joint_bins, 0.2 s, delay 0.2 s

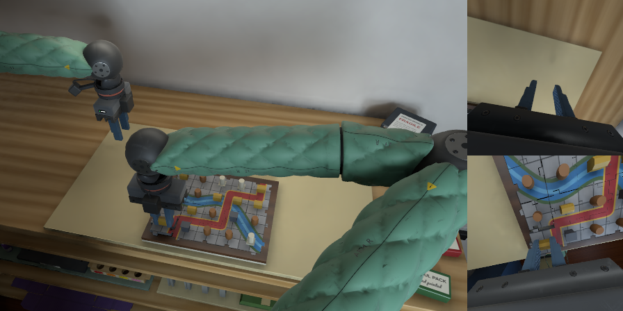R joints 106 37 -102 135 -81 80 -88, 501 -46 53, -2 -1 -100, 6 -100 1, 19. L joints 114 44 -111 113 -76 80 -21, 708 158 95, 0 0 -100, 100 7 0, 34. Torso joints 502. Camera 78 -316 733, 69 18 -70, 27 -96 2

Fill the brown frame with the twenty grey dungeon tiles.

128 128 128 129 126 127 129 0 128 128 128 128 128 128 128 78 128
